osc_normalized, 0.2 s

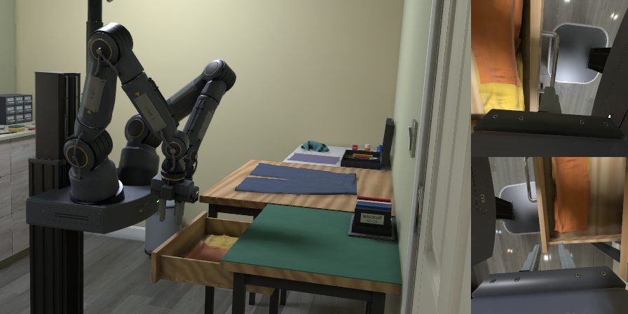R 316 -196 860, -11 17 -98, 99 0 -11, 36. L 254 49 781, -5 0 -100, -100 0 5, 0. Base. Camera 868 -1671 1305, -24 96 -16, 97 25 5

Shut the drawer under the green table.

[0.000, 0.000, 0.000, 0.000, 0.000, 0.000, 0.35, 0.004, -0.002, -0.093, 0.000, 0.000, 0.000, 0.96, 0.000, 0.000, 0.000]
